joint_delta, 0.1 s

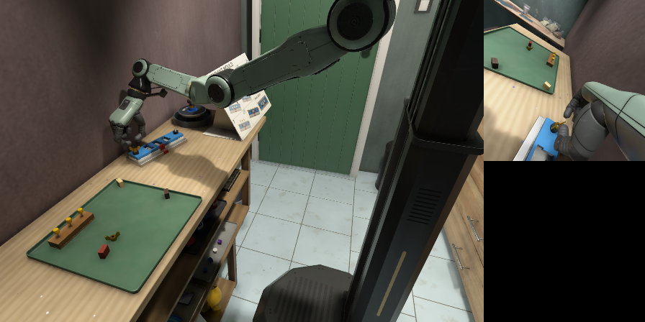R joints 10 54 43 37 -92 -80, 780 1 79, 0 0 -100, 28 96 0, 7, tips 22 37 128, 24 74 131, 8 53 89, -13 48 80. Torso joints 612. Base. Camera 65 713 585, 32 -78 -54, -93 -37 -2

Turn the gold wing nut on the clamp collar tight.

Ri500501501m500500500r500500500 B500500500
